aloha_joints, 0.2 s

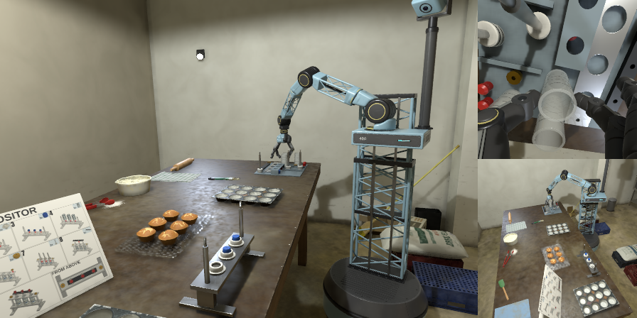R joints 94 60 -23 80 29 45 -64, -185 -747 97, 0 0 -100, 44 -90 0, 46, tips 0 -36 176, 30 95 176, 0 33 178, -30 94 176. Torso joints 720. Base. Camera 1936 426 566, -78 -60 -20, -60 80 -3
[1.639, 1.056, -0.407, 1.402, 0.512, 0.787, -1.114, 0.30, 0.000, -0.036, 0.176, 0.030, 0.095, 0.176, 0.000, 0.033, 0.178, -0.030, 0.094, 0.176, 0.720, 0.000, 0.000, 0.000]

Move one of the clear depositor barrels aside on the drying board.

[1.638, 1.055, -0.407, 1.403, 0.512, 0.787, -1.114, 0.31, 0.000, -0.038, 0.176, 0.030, 0.095, 0.176, 0.000, 0.033, 0.178, -0.030, 0.094, 0.176, 0.720, 0.000, 0.000, 0.000]
